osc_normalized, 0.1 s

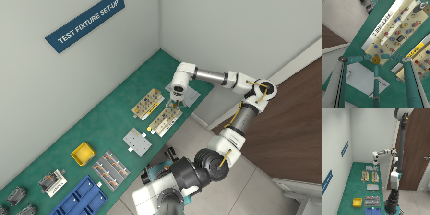R 431 -256 61, 0 0 -100, 84 54 0, 34, tips 0 -23 199, 20 11 199, -20 12 199. Base. Camera 149 -32 940, 33 -15 -93, -42 -91 0

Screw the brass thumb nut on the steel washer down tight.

[0.000, 0.000, 0.000, 0.000, 0.000, 0.000, 0.62, 0.000, 0.000, 0.000, 0.000, 0.000, 0.000, 0.000, 0.000, 0.000, 0.000, 0.000, 0.000]
